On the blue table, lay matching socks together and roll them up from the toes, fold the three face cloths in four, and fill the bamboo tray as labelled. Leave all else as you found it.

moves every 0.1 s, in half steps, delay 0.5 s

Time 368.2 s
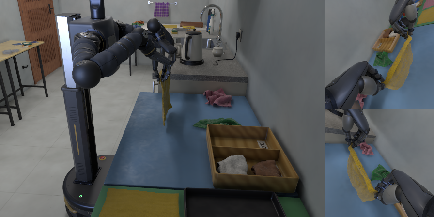C527 R504605539500600500593500536001t515536626i520554626m504551626r488547622l472549610e442576462 L511606590500600500422500562000t515462625i520446626m503450625r488453622l472451609e513594675

hold
hold
hold
hold
hold
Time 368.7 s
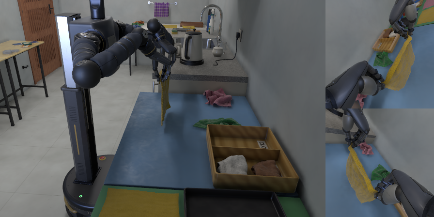C527 R504605539500600500593500536001t515536626i520554626m504551626r488547622l472549610e442576462 L511606590500600500422500562000t515462625i520446626m503450625r488453622l472451609e513594675

hold
hold
hold
hold
hold
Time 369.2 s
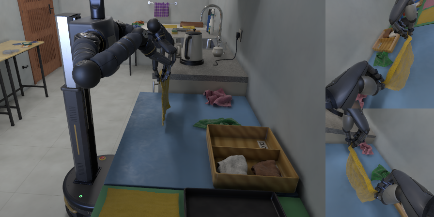C527 R504605539500600500593500536001t515536626i520554626m504551626r488547622l472549610e442576462 L511606590500600500422500562000t515462625i520446626m503450625r488453622l472451609e513594675

hold
hold
hold
hold
hold
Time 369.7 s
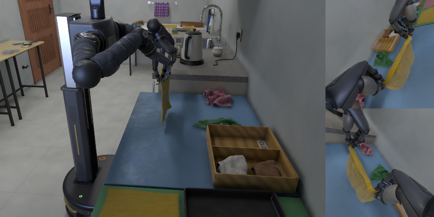C527 R504605539500600500593500536001t515536626i520554626m504551626r488547622l472549610e442576462 L511606590500600500422500562000t515462625i520446626m503450625r488453622l472451609e513594675

hold
hold
hold
hold
hold
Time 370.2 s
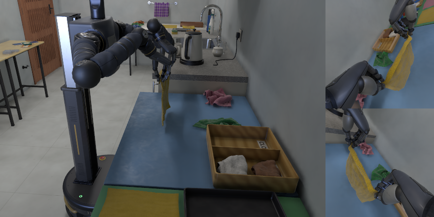C527 R504605539500600500593500536001t515536626i520554626m504551626r488547622l472549610e442576462 L511606590500600500422500562000t515462625i520446626m503450625r488453622l472451609e513594675

hold
hold
hold
hold
hold
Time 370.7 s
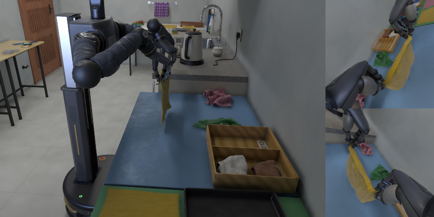C527 R504605539500600500593500536001t515536626i520554626m504551626r488547622l472549610e442576462 L511606590500600500422500562000t515462625i520446626m503450625r488453622l472451609e513594675

hold
hold
hold
hold
R494510501499500503500 L494508501502500504500e501496502
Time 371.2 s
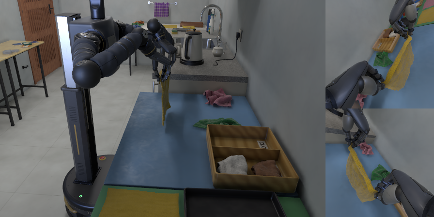C527 R504605539500600500593500536001t515536626i520554626m504551626r488547622l472549610e442576462 L511606590500600500422500562000t515462625i520446626m503450625r488453622l472451609e513594675

R489520501496500506500 L490516503504500507500e500492504
R494526501496500509500 L496522502506500508500e501490506
R503526501497500511500 L504522500507500510500e502488504
R521520496497500508500 L523518497
R541512492 L540512495
R550510492 L548510493
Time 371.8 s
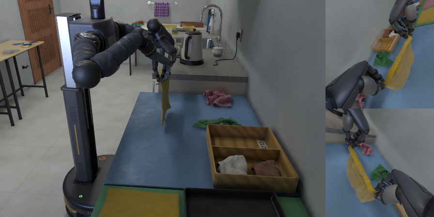C527 R503607539497600499593503536001t515536626i520554626m504551626r488547622l472549610e442577462 L510608590497600502422497562000t515462625i520446626m503450625r488453622l472451609e513593675

R550510492 L550512492
R544514493499500498500 L544516493
R538520494501500497500 L538520494499500498500
R535526493501500497500 L536524495498500496500
R535530493500500496500 L534528496
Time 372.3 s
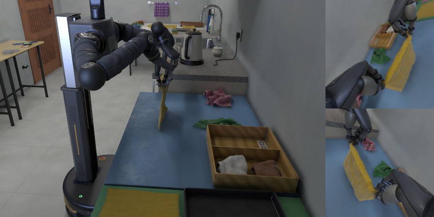C527 R510612538492600497593509536001t515536626i520554626m504551626r488547622l472549610e448580464 L517612589493600505422491562000t515462625i520447626m503450625r488453622l472451609e513592676

R533532494500500496500 L532532497496500497500e490526503
R531532495 L531534495e490528503
R531532495503500496500 L531534495498500496500
R529532494502500495500 L529532496498500496500
R527534495e504510503 L529532496498500496500
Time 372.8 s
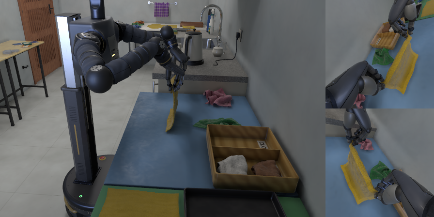C527 R521618536494600497593507536001t515536626i520554626m504551626r488547622l472549610e452583466 L528618587494600504422493562000t515462625i520446626m503450625r488453622l472451609e512595677

R529534494500500496500e507508505 L528532497495500496500
R529532494502500495500 L528534497
R525534496503500496500 L526536498498500496500
R521528496503500496500 L521528496498500496500
R514520497 L514520497
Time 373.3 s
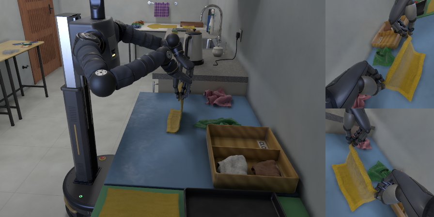C527 R529627535497600498593504537001t515536626i520554626m504551626r488547622l472549610e454587467 L537627586497600502422496563000t515462625i520446626m503450625r488453622l472451609e510601678

R506510499 L506510499
L501502502499500498500
hold
hold
L500500500
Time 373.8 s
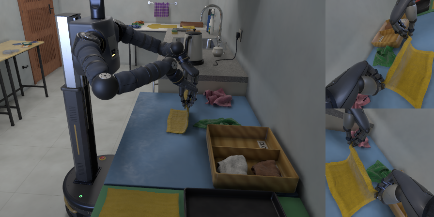C527 R536635534500600500593500537001t515536626i520554627m504551626r488547622l472549610e455590469 L543635585499600500422499563000t515462625i520446626m503450625r488453622l472451609e508604678

hold
hold
R497508499 L498508501
R497516499 L496516500
R493526499 L493526499500498500500
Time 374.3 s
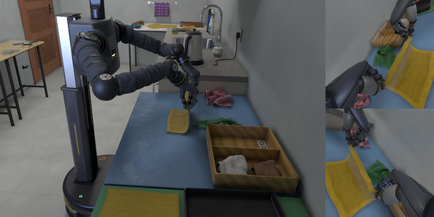C527 R536636534500600500593500537001t515536626i520554627m504551626r488547622l472549610e455590469 L544636585500600500422500563000t515462625i520446626m503450625r488453622l472451609e508605678

R490532498 L490532498
R487534497 L486534498
R486532498499502498500 L482534500
R482532500 L481530503
R480528501500500500500 L479530502
R480528501 L476528501
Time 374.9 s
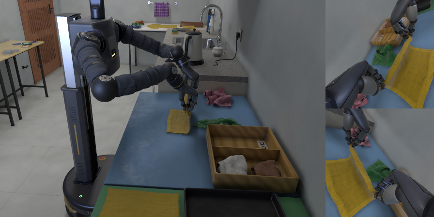C527 R534641533500600500593500537001t515536626i520554627m504551626r488547622l472549610e453592469 L542641585500600499422500562000t515462625i520446626m503450625r488453622l472451609e506608678

R478528500 L474528502
R478528500 L474528502
R478528500 L474528502
R479528502 L475528504
R477528503 L475528504
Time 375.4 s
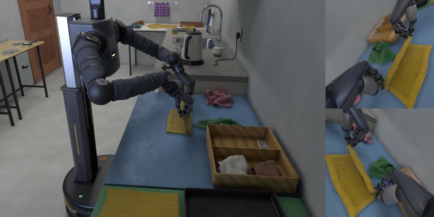C527 R529650533501600500593500536001t515536626i520554627m504551626r488547622l472549610e450595468 L536650585500600500422500562000t515462625i520446626m503450625r488453622l472451609e503613680

R479528502 L477528503
R480528501 L477530503e491510505
R483530502 L479530504
R483530502 L482530505
R487526502 L486526503
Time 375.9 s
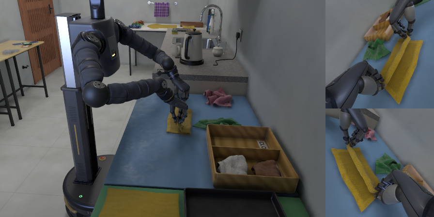C527 R523658534500600500593500536001t515536626i520554627m504551626r488547622l472549610e446597467 L529658586500600500422500562000t515462625i520446626m503450625r488453622l472451609e499617681

R492520502 L491518500
Re503498501 L496510500
hold
hold
hold
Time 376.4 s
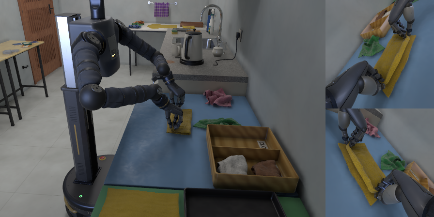C527 R519665534501600500593500536001t515536626i520554627m504551626r488547622l472549610e443600467 L525665586500600500422500562000t515462625i520446626m503450625r488453622l472451609e496621683

R497500499i499485494 L499500503
R496500497t502522492i500489495m501495497r499502500l500502500 L497500504t502480493i500511496m501503498r500498500l500498500
R495500498t501508497i500499498m500503499r500507499l499507500 L497498504t501494497i501501498m501496499r500492500l499493500
R495500498t500503499i501500499m500503499l500508500 L496498505t500499499i500499499m501495500l500493500
R495500498t500494499i500508499m500510499r500511500l501511500 Lt499508499i500491499m500488500r500486501l500487500
R496500497t500498499i500502499m500505500r500506501l500505500 L496500502t499504499i499497499m500493500r500495500l500494500
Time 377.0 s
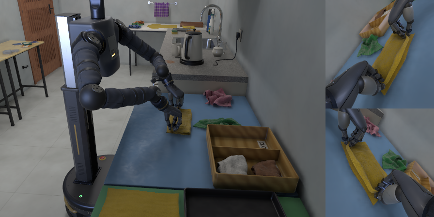C527 R519666534500600500593500536001t515536626i520554627m504551626r488547622l472549610e443599467 L524667587500600500422500562000t515462625i520446626m503450625r488453622l472451609e495621683

R496498497t500491498i499509498m500512499r500510500l500510500 L496500502t499510499i500490499m500489500r500491500l500491500
R496498500t500496500i500503500m500503500r500505500l500505500 L495498503t500504500i500497500m500497500r500496499l500496500
R496498500t500493500i500507500m500506500r500509500l501508500 Lt500507500i500493500m500494500r500492500l501492500
R496500497l500506500 L497498504
Ri500503500 Li500497500l500496500
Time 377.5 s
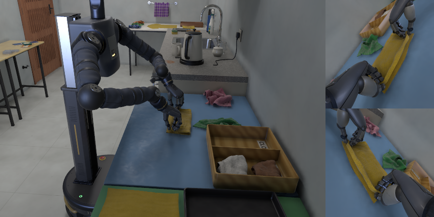C527 R517666533500600500593500536011t515534624i521560625m504560625r488558622l472560610e442599467 L523666587500600500422500562011t515466624i521440625m504439625r488440622l472439609e495621684

L498500501
hold
hold
R498488501t500498500i500502500m500502500r500502500l500502500 L498490501t500502500i500498500m500498500r500498500l500498500
R496478500t500496500i500504500m500504500r500504500l500504500 L498478501t500503500i500497500m500497500r500497500l500497500
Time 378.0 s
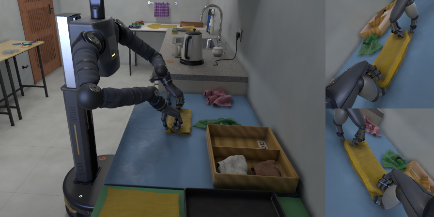C527 R517666533500600500593500536026t515527624i521567625m504567625r488568622l472570610e441598466 L522666588500600500422500562026t515474624i521432625m504432625r488432622l472430609e495621684

R496468497500498500500 L499468503502500499500
R498462496500494500500 L498462505
R502460495500488500500 L500458509
R504464494501484502500 L504460516
R508466489501480502500 L505462522
R510470488500480500500 L504464525
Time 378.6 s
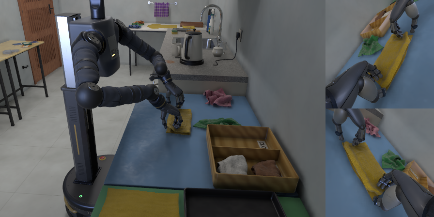C527 R516661533500600500593500537033t515523624i521571625m504571625r488572622l472574610e440596465 L522661588501600500422500562031t515476624i521430625m504430625r487429622l472428609e496620685

R510478488500484500500 L505470522
R507486492500488500500 L505480518
R504492495
L501498502e505490504
Le505492502
